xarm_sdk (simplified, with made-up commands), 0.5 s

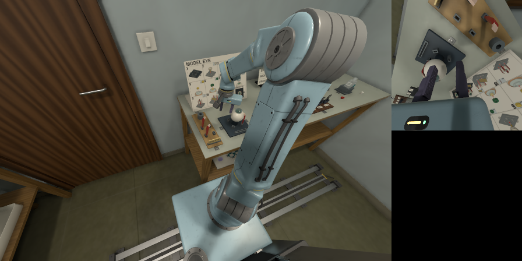R 437 -142 156, -1 2 -100, 63 77 0, 38. Base. Camera 11 159 602, 59 -22 -78, -35 -94 0
arm.set_servo_cartesian([437.4, -141.7, 155.8, 179.9, -1.2, 140.7])
arm.set_gripper_position(452)
base.move(0.0, 0.0, 0.0)

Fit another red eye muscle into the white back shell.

arm.set_servo_cartesian([466.2, -79.0, 141.0, 180.0, -2.0, 103.2])
base.move(0.0, 0.1, 0.0)
